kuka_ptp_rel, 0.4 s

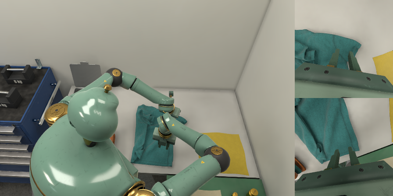R joints 96 15 -107 101 -120 86 -147, 415 -14 96, -1 2 -100, 50 -87 -2, 29. L joints 99 14 -118 79 -131 71 -104, 607 98 85, 42 11 -90, 31 -95 3, 29. Torso joints 327. Base. Camera -62 -407 1131, 46 49 -74, 72 -69 -1

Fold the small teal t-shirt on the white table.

R: PTP_REL {A1 1.67, A2 5.87, A3 -1.74, A4 4.19, A5 0.00, A6 -0.25, A7 -1.76}
R: GRIP(32.5)
L: PTP_REL {A1 -2.04, A2 -2.66, A3 1.89, A4 -6.54, A5 1.13, A6 -4.52, A7 -3.50}
L: GRIP(32.7)
